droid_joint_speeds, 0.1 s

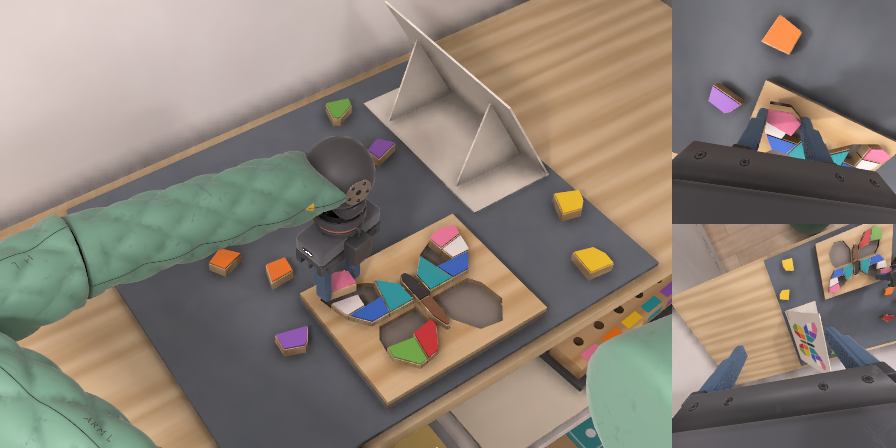R joints -19 131 32 106 129 -86 33, 666 -391 430, 0 0 -100, 0 100 0, 110. L joints 98 32 -103 116 -88 79 102, 648 13 63, 0 0 -100, 32 -95 0, 46. Torso joints 562. Camera -70 392 1092, 59 -31 -75, -46 -89 0

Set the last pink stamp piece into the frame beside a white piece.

[0.00, 0.00, 0.00, 0.00, 0.00, 0.00, 0.00, 0.00, -0.02, -0.01, -0.01, -0.01, -0.03, -0.01, 0.00, 0.62, 0.000]
